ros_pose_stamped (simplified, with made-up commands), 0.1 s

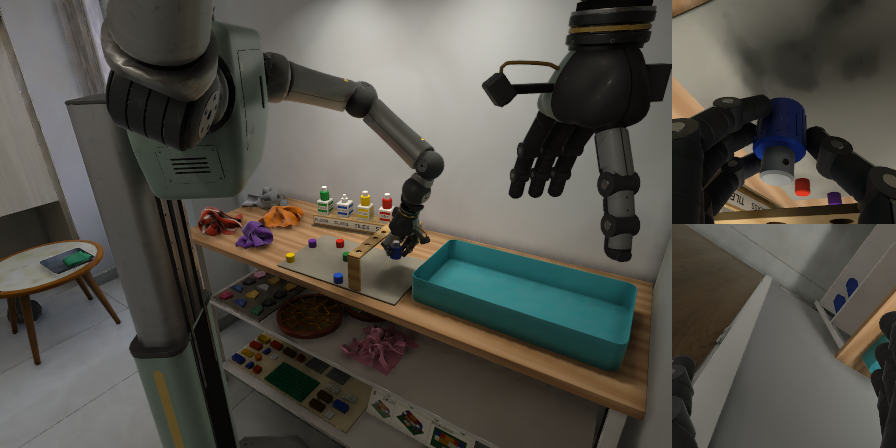R 516 -384 512, 0 0 -100, 0 100 0, 126, tips 0 -75 145, 23 74 147, 0 74 147, -23 74 147. L 446 342 85, -18 31 -93, -85 -52 -1, 31, tips 0 23 145, 23 -18 145, 0 -26 148, -23 -17 146. Base. Camera 289 -753 670, -2 91 -41, 100 0 -5
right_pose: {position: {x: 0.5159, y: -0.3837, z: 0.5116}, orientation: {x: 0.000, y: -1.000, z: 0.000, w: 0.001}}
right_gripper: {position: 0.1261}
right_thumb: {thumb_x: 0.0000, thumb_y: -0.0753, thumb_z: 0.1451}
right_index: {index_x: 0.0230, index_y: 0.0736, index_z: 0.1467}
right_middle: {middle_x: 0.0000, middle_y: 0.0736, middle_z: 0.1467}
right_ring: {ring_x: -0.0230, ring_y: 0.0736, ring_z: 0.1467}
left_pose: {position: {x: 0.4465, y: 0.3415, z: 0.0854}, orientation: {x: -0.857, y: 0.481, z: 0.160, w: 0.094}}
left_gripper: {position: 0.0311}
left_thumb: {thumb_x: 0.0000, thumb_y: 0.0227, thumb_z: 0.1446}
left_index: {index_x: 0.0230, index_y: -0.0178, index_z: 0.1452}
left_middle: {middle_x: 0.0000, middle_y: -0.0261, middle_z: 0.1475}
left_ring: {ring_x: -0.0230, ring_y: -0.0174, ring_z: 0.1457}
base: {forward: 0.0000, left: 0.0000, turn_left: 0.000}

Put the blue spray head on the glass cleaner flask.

right_pose: {position: {x: 0.5157, y: -0.3846, z: 0.5109}, orientation: {x: 0.000, y: -1.000, z: 0.000, w: 0.000}}
left_pose: {position: {x: 0.4510, y: 0.3397, z: 0.1343}, orientation: {x: -0.835, y: 0.519, z: 0.154, w: 0.097}}
left_gripper: {position: 0.0161}
left_thumb: {thumb_x: 0.0000, thumb_y: 0.0177, thumb_z: 0.1436}
left_index: {index_x: 0.0230, index_y: -0.0180, index_z: 0.1452}
left_middle: {middle_x: 0.0000, middle_y: -0.0152, middle_z: 0.1445}
left_ring: {ring_x: -0.0230, ring_y: -0.0184, ring_z: 0.1459}
